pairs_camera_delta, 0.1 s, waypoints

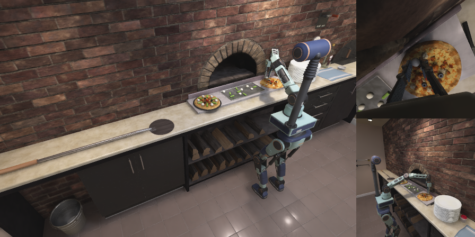R 988 -472 2163, 3 77 64, 100 -6 2, 26. Base. Camera 1030, -5 -80 -60

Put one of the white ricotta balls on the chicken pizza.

position x=+3 y=+12 z=+15 rotation rx=+0.7 ry=-0.1 rz=+0.0 grip=-2 | base forward=+0 left=-1 turn_left=+0.1
